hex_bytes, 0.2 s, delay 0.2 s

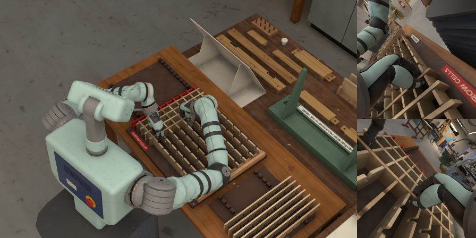R 22 1540 1223, -5 100 4, -64 -6 77, 2, tips 12 31 104, 18 46 105, 3 46 106. L -96 1539 1131, 0 100 0, -61 0 79, 2, tips 13 -31 105, 18 -45 106, 4 -45 105. Base. Camera 1585, 0 78 62, 100 0 0

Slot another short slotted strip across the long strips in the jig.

7FC8087C2800800800E857FC7E18048028128077FF8208048008017D0800800800E627FB81B8048027C580E8007E880A800800800
